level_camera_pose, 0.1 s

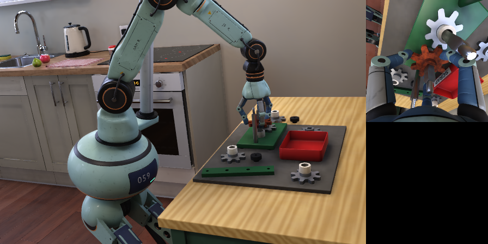R 202 499 1421, 0 100 0, 91 0 -41, 58, tips 0 -41 146, 30 17 146, -30 17 146. Base. Camera 587, -4 31 95, 99 12 0
R551625605500600500591500459058t500500500i500500500m500500500 B500500500

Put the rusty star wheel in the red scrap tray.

R551617605500600500591500459043t500517495i478487491m522488492
